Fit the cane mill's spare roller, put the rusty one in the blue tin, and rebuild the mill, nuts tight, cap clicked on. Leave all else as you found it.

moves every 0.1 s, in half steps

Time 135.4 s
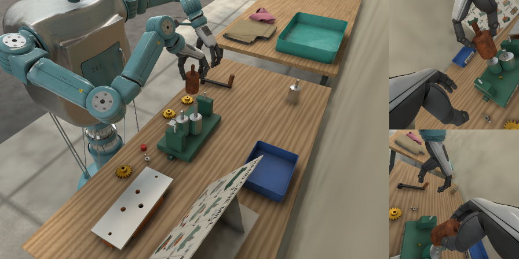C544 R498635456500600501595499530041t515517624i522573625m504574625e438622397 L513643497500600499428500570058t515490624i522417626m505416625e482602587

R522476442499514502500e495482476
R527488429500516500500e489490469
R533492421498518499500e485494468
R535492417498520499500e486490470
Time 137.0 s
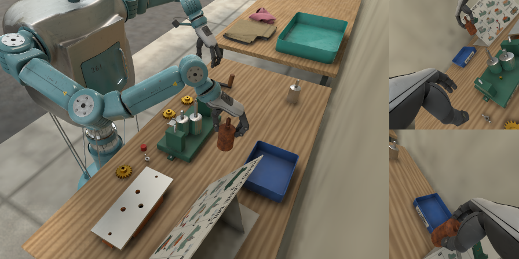C544 R524643393499600500598500479041t515517624i522572625m504574625e433615384 L513643497500600500428500570058t515490624i522417626m505416625e482602587

R498548504
R498534504
R499514502
hold
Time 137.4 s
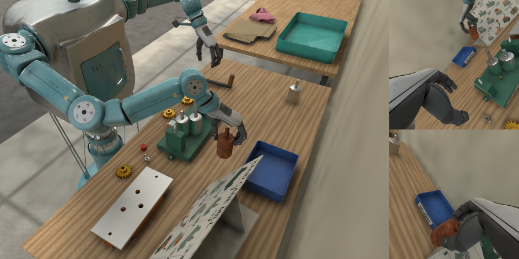C544 R524651393500600499598500479041t515517624i522572625m504574625e431621385 L513643497500600500428500570058t515490624i522417626m505416625e482602587

hold
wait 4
R497490503
hold
hold
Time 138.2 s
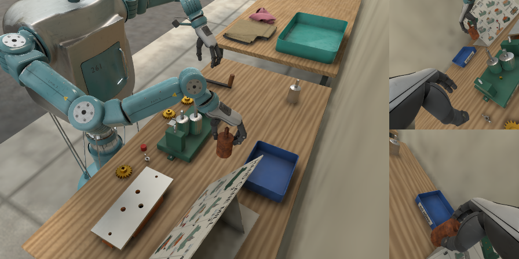C544 R524650393500600499598500479041t515517624i522572625m504574625e431621384 L513643497500600500428500570058t515490624i522417626m505416625e482602587

hold
B504502500
B514507500
L502500501500502500500 B528514500
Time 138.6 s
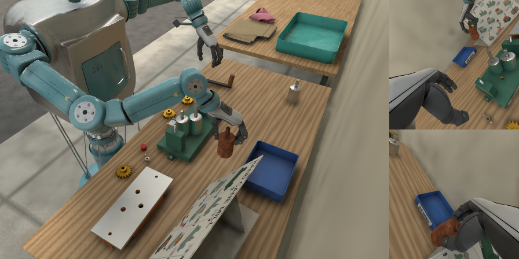C544 R526650393500600499598500479041t515517624i522572625m504574625e434621384 L515643497501600499428501570058t515490624i522417626m505416625e485602586

B540519500
B546522501
R502492501 B545522501
B537518500
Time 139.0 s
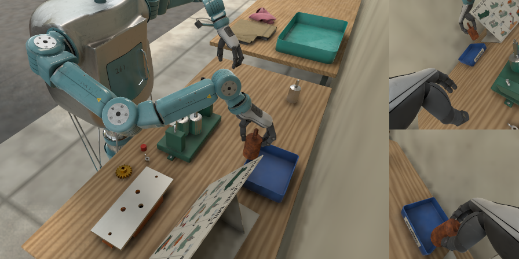C544 R545651392500600499598500479041t515517624i522572625m504574625e455621383 L534643496500600500429500570058t515490624i522417626m505416625e506602586

Rt505540486i498474491m501485495 B524512500
B510505500
hold
hold
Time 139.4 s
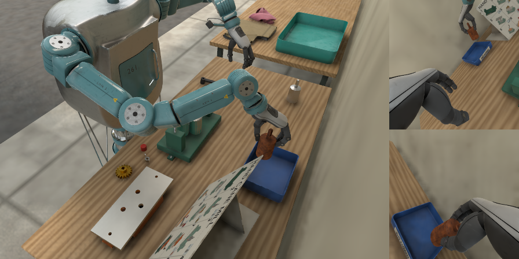C544 R556650392500600499598500479041t516517625i521573625m504574625e463621383 L544643496500600500429500570058t515490624i522417626m505416625e513602585

hold
hold
hold
hold
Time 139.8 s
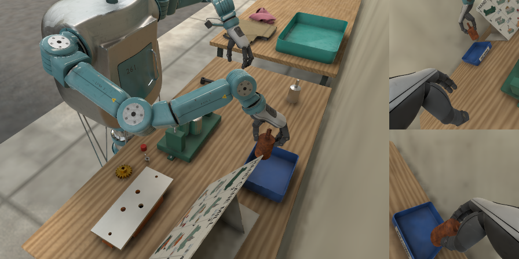C544 R555650392500600499598500479041t516517625i521573625m504574625e462621383 L544643496500600500429500570058t515490624i522417626m505416625e513602585

R498498499
R499508497
R497520497500502500500
R498526495
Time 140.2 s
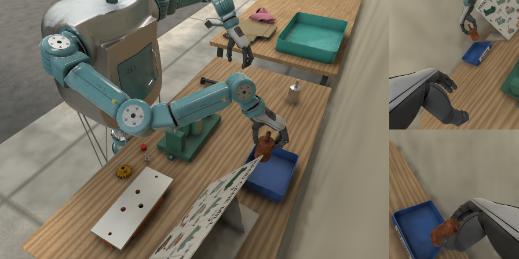C544 R555654391500600499598500479041t516517625i521573625m504574625e462622383 L544643496500600500429500570058t515490624i522417626m505416625e513602585

R497536497
R497544497501502498500
R499554497
R499558497500500500500
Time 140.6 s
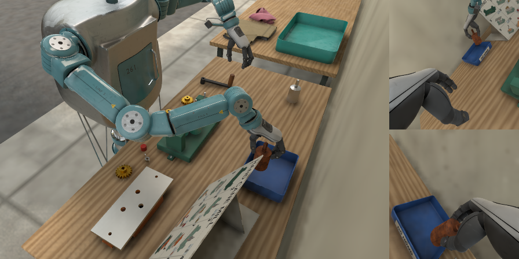C544 R555665390501600500597499477041t517517625i521573625m504574625e460628384 L544643496500600500429500570058t515490624i522417626m505416625e513602585

R499556502t502540486
R499550502
R499538502
R498526499
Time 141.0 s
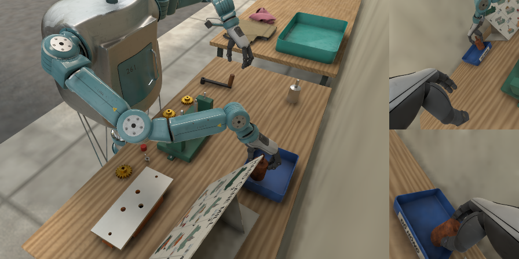C544 R555677390500600500598500478041t516517624i521572625m504574625e459633386 L544643496500600500429500570058t515490624i522417626m505416625e513602585

R500516500
R499512502
R499510502
R497508501
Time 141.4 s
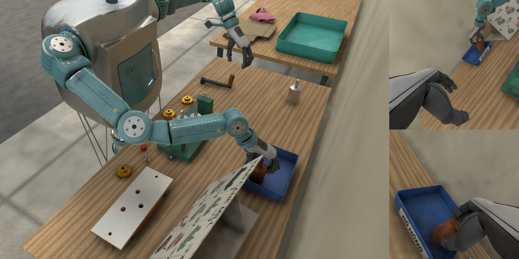C544 R555683390500600500598500478041t516517624i521572625m504574625e458635387 L544643496500600500429500570058t515490624i522417626m505416625e513602585

hold
hold
R500496500
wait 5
L497498501
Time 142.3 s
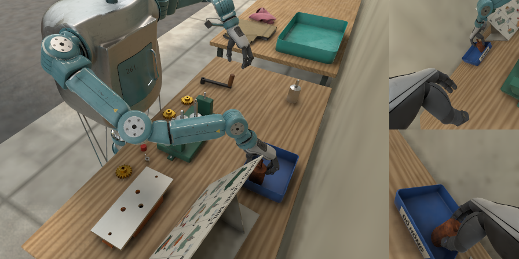C544 R555683390500600500598500478041t515517624i521572625m504574625e458635387 L544643496500600500429500570058t515490624i522417626m505416625e513602585

hold
hold
L500500500
hold
R500502500t501521496i499487497m501492498 L518504503500496500500
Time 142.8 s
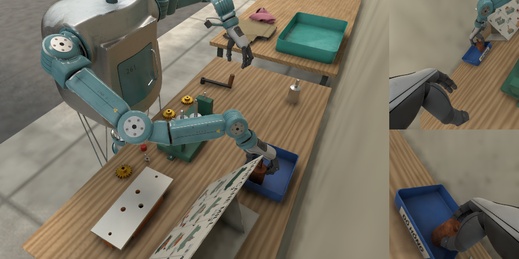C544 R555683390500600500598500478041t515517624i521572625m504574625e458635387 L544643496500600500428501570058t515490624i522417626m505416625e513602585

Rt499500500i500499500m500499500 L555510508500486500500
Rt500499500i500501500m500501500 L584516511500478500500
Rt500499500i500501500m500502500 L598518515500476500500
Rt500499500i500502500m500502500 L604520515500474500500
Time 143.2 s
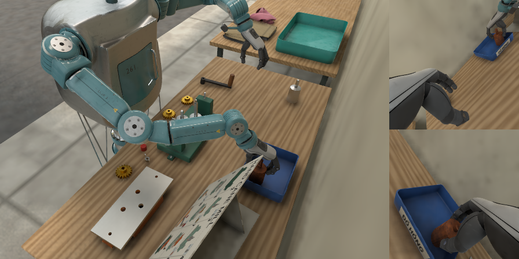C544 R555683390500600500598500478047t515514625i522574626m504576625e459635388 L562647499500600500418500558058t515490624i522417626m505416625e516604582

Rt500499500i500503500m500503500 L606520516500474500500
R498500499t500494500i500509500m500508500 L606520516501474498500
R500498500t500491500i500513500m500513500 L605518513501474498500
R500478500t500488500i500514500m500515500 L605518513501474498500
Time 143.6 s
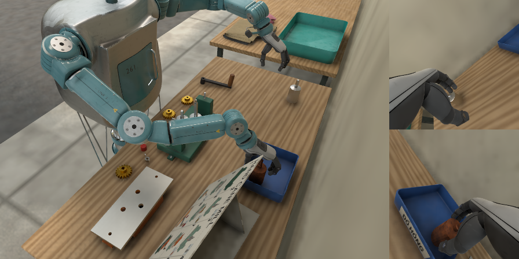C544 R555683390500600500598500478060t515509625i522583626m504584625e458635387 L582650501499600500410499543058t515490624i522417626m505416625e522607574

R500442500t500492500m500509500 L606518516501472498500e532508450
R500416500m500503500 L606518516501472498500e532506444
R500408500500502500500 L605518513499474497500e533508436
R486414507e501466477 L594522513499478497500
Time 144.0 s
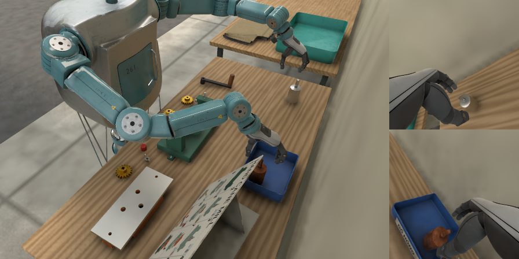C544 R555667390501600500597499477077t515501625i522592626m504593626e459630384 L605655505499600499403499524058t515490624i522417626m505416625e529609562

R464426520502502501500t500501500 L575528512502482496500
R439448533 L548522505502486496500
R418478546499504502500 L521512502
R407496552499504502500 L506502500
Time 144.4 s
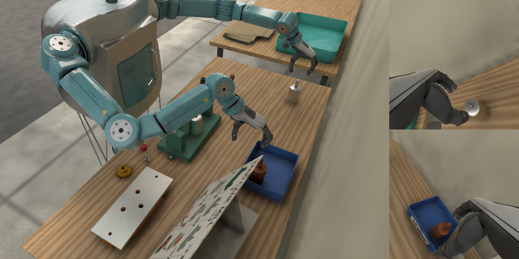C544 R540656398501600499597499475076t515501625i522592626m504593626e454630378 L616659506500600500401500514058t515490624i522417626m505416625e532611552

R404502553
R404504553501502503500
R403504555e465524485
R401502550501502503500e467520486
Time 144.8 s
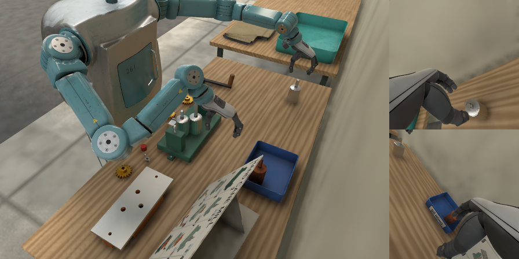C544 R519656410501600500596499474076t515501625i522592626m504593626e445637374 L616659506500600500401500515058t515490624i522417626m505416625e532611552

R399498540501504503500e466520488
R402494511501504503500e456514480
R409488473501504503500e437500463
R424484438
